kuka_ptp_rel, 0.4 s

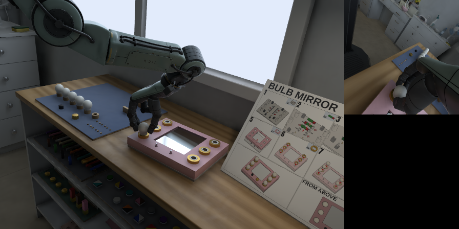R joints 27 30 50 27 -105 -131, 533 -141 73, -1 0 -100, -27 96 0, 26, tips 19 33 148, 31 78 150, 8 78 149, -13 48 73. Torso joints 756. Base. Camera -21 -716 498, 69 58 -43, 67 -73 9

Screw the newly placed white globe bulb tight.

PTP_REL {A1 4.77, A2 -13.19, A3 20.66, A4 8.36, A5 13.46, A6 34.08}
GRIP(10.9)
SET_ring({ring_x 0.0, ring_y 1.3, ring_z -3.0})
